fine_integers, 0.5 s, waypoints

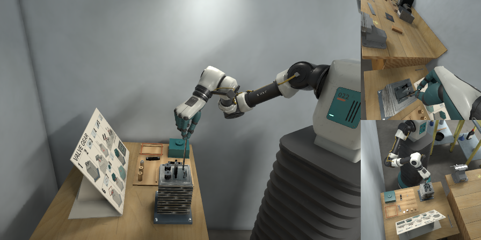R 439 -309 314, 8 1 -100, 98 18 8, 0, tips 16 39 124, 16 55 125, 7 45 63, -10 43 56, -22 42 51. Base. Camera 855 230 698, -52 -73 -43, -83 55 8
43860,-30898,31367,19763,23667,949,0,1617,3913,12423,1637,5503,12543,651,4498,6320,-1042,4264,5588,-2172,4186,5064,0,0,0

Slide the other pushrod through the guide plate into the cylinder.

43883,-30839,30960,19764,23660,951,9,1816,4953,12112,1810,4401,12152,649,4494,6302,-1065,4290,5552,-2126,4146,5112,-2,19,-1
